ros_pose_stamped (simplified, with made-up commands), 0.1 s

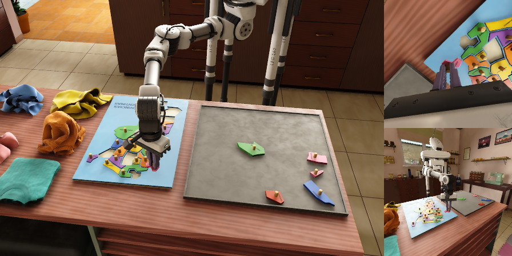R 898 -46 853, 0 1 -100, -19 -98 -1, 9. Base. Camera 1534 376 1631, -70 -32 -64, -41 91 1
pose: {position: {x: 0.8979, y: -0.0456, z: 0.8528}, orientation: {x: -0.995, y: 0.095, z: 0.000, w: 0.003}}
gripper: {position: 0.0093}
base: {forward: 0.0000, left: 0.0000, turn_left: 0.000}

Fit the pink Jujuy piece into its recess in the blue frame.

pose: {position: {x: 0.9165, y: -0.0854, z: 0.8388}, orientation: {x: -0.976, y: 0.215, z: -0.004, w: -0.002}}
gripper: {position: 0.0002}
base: {forward: 0.0001, left: -0.0002, turn_left: 0.000}
